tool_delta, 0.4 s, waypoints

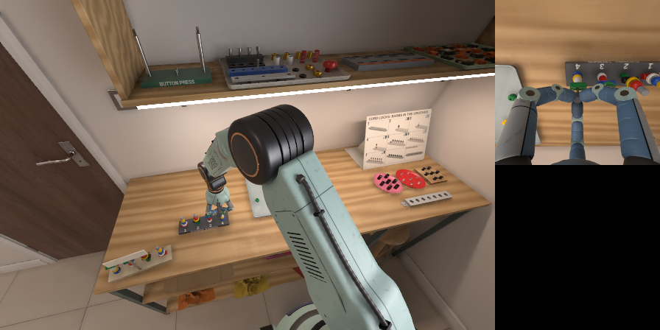R -115 680 411, 0 100 0, -95 0 32, 7, tips 0 -12 131, 10 6 131, -10 5 131. Base. Camera 774, 0 71 71, 100 0 0

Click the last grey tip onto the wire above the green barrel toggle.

R501500508500500500493t500505497i493494494m508496494 B500500500
